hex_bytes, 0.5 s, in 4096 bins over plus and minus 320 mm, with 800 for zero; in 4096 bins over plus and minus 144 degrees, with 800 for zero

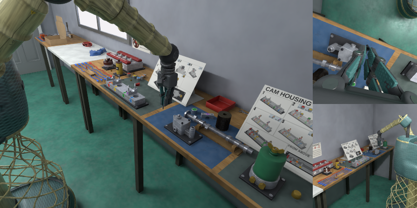R 59 452 827, 0 100 1, -70 0 71, 8. Base. Camera 641, 1 49 87, 100 -2 0

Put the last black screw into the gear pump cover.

7A880C85080280160DFFF800800800
